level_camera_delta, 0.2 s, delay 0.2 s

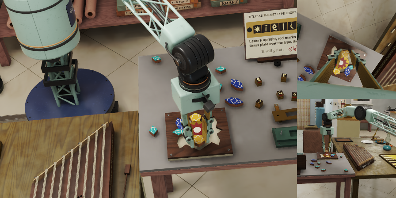R 25 1192 1011, 0 100 0, -95 0 -33, 37. Camera 1257, -8 70 71, 99 11 0

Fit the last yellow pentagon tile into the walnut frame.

R501511500500500500494
